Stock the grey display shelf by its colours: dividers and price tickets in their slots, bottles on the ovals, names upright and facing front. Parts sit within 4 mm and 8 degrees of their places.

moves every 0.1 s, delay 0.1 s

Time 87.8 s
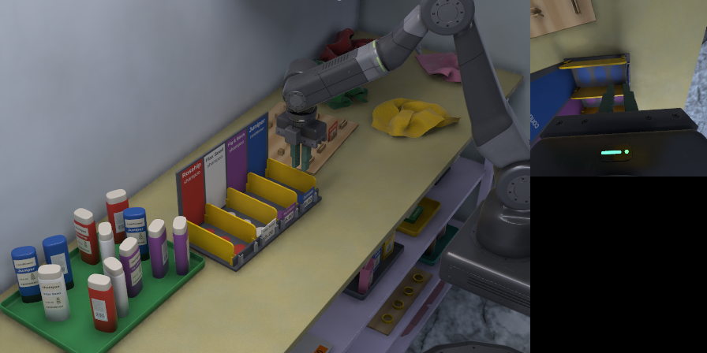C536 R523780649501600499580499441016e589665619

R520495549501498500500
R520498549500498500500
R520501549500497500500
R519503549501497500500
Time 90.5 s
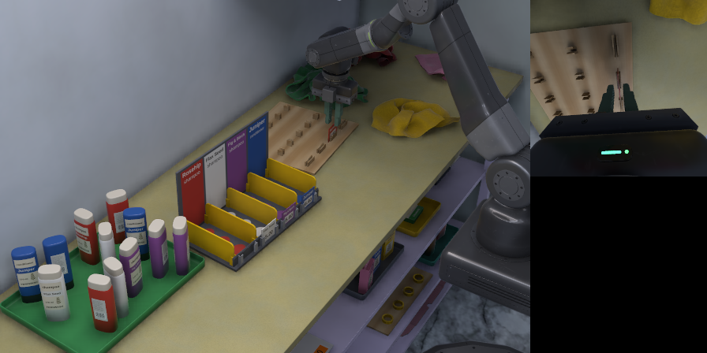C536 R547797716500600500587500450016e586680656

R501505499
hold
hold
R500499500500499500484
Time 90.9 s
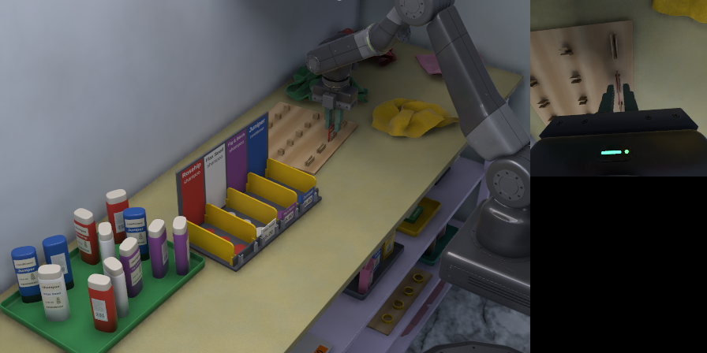C536 R547799716500600500587500450016e585680657

hold
R500499499500500500500
hold
hold
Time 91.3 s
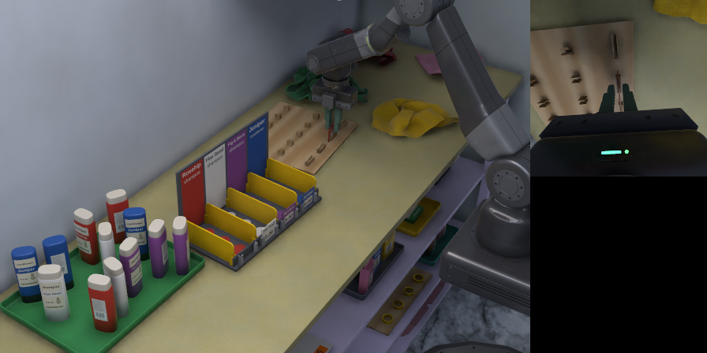C536 R546799716500600500587500450001e585680657

hold
hold
hold
R501489499
R500477498
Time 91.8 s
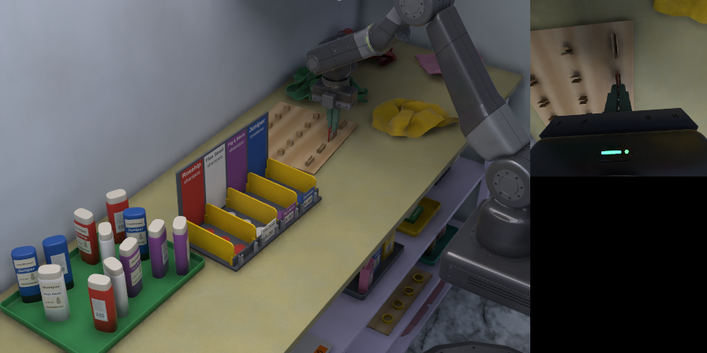C536 R546799716500600500587500450002e586679656

R496466490
R491463479
R485468465
R480477455500501500500
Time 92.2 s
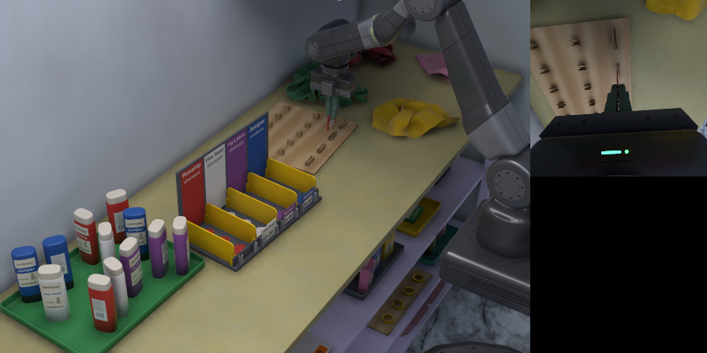C536 R544785710500600500587500450002e590672647

R477484451500502500500
R477488450
R478491450499502500500
R478492449499502500500
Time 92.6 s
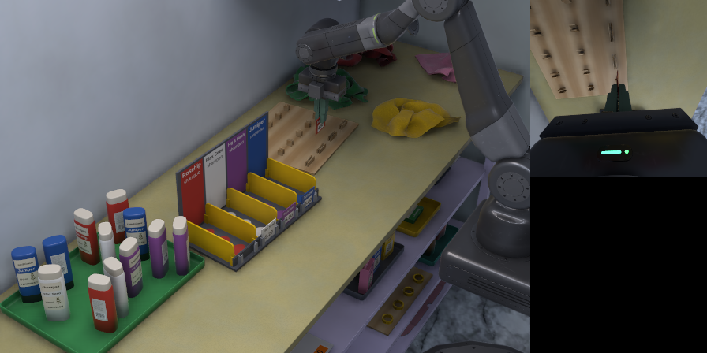C536 R534778688500600501586500449002e590667634

R477492449500502500500
R478493449500502500500
R478494449
R478494450499502501500
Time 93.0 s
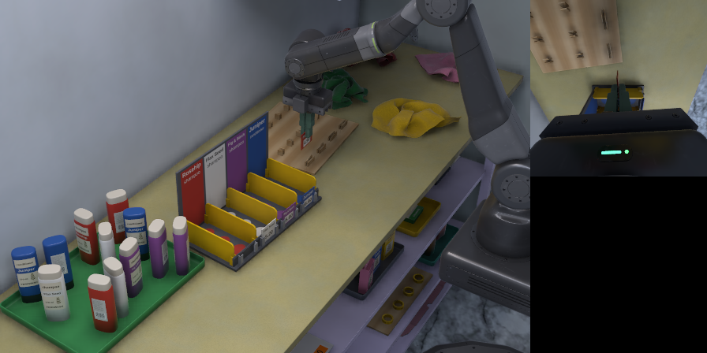C536 R523775665501600501584500446002e589665623

R479495449
R479496449500502500500
R479497449500502500500
R478498449499502500500
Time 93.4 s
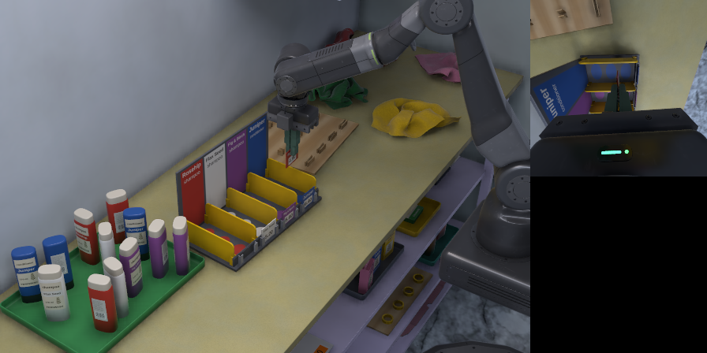C536 R513773643501600501582500443002e586666614

R478498449499502501500
R478500450
R478500450500502500500
R477501450
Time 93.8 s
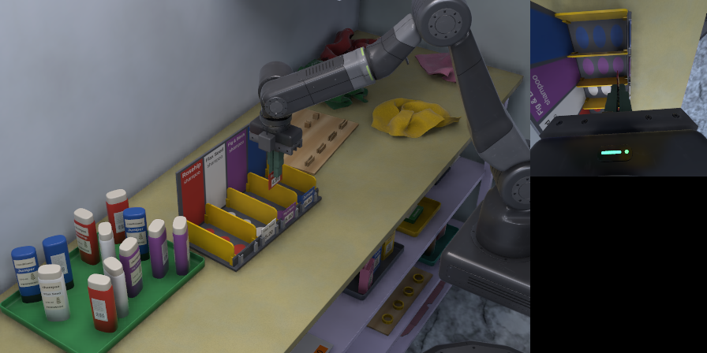C536 R503773620501600500581500441002e581668604

R477506451499502500500
R478512453499502501500
R481522460
R486530470
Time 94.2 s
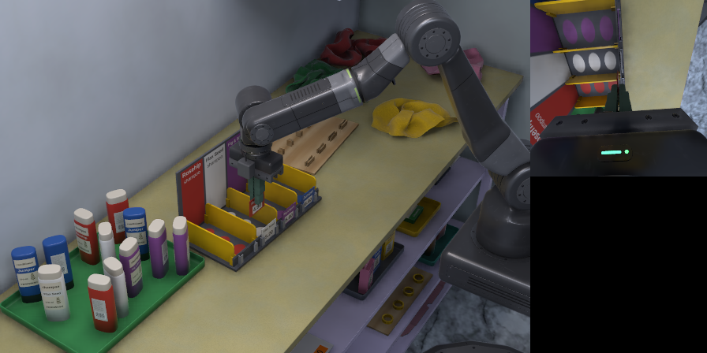C536 R493778599501600500579500439002e572675595

R493528484
R499520495
R501510499
R501503500
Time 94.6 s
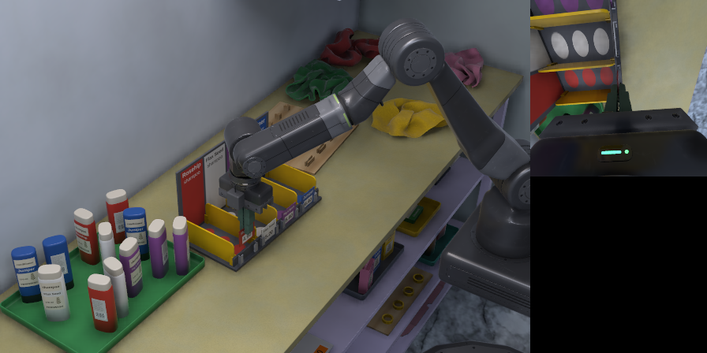C536 R490789593500600500579500439002e568680592

hold
hold
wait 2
R502498501
hold
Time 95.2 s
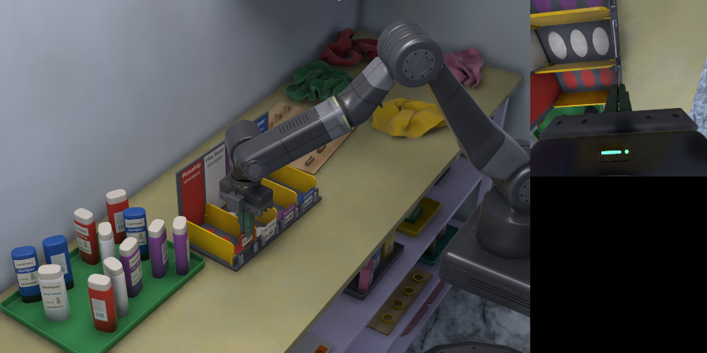C536 R490789593500600500579500439002e568680592

R502499501
hold
hold
R501501500500501500500
R501503500
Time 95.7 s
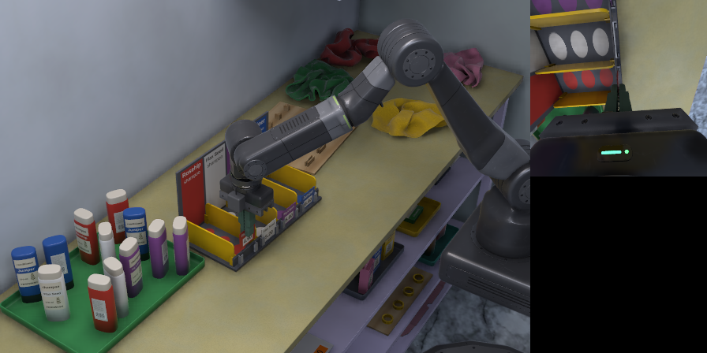C536 R490789593500600500579500438002e567680592

R501505500
R502507500501500501500
R501510500
R501512500500500500500
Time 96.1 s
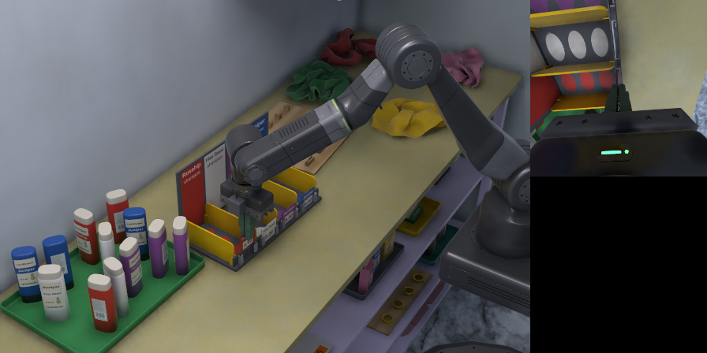C536 R490793593500600501579501438002e566681592

R501512500
R501511500
R501508500
R501504500
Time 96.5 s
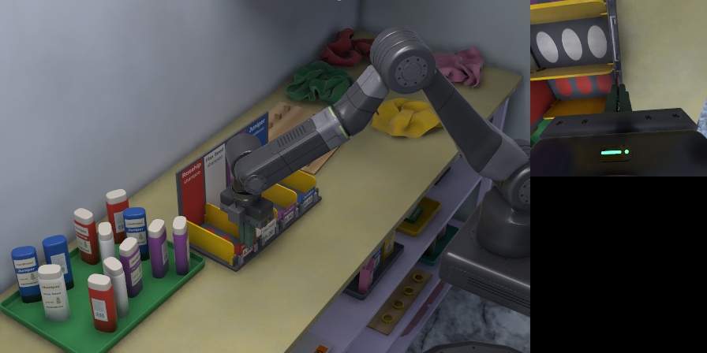C536 R490798593500600501579500438002e564683591

R502501500
hold
hold
R501499501500500500511
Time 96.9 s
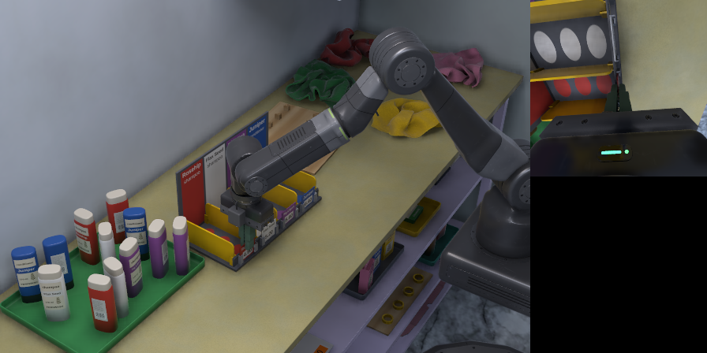C536 R490798593500600501579501438002e564683591

hold
hold
hold
R501494500
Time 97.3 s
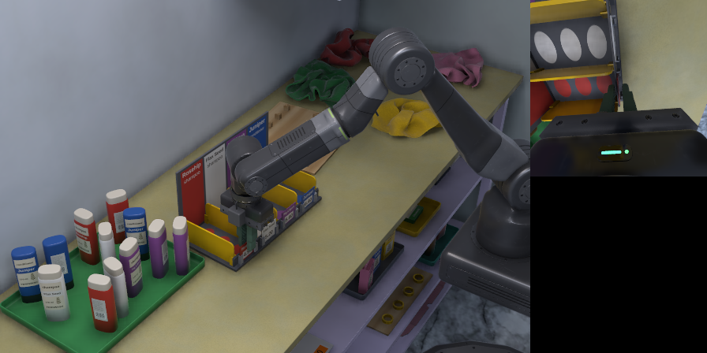C536 R490798593500600501579500438013e564683591

R502483500
R501469499
R500456498
R501448501
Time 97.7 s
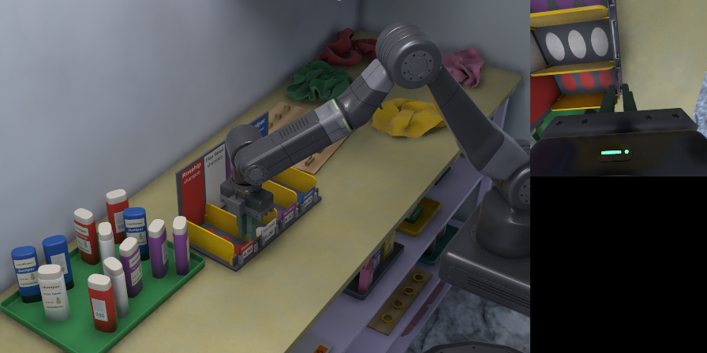C536 R490786592500600500579501438013e569679592

R506447506
R512457515
R518475524
R517493524
